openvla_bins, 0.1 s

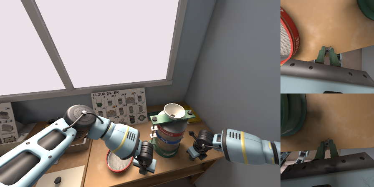R 326 399 616, 0 81 58, 93 -22 30, 16. L 23 437 564, 0 82 58, 95 18 -26, 16. Base. Camera 695, 0 -82 -57

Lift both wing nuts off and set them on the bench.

128 128 128 128 128 128 97 128 128 128 128 128 128 97 128 128 128
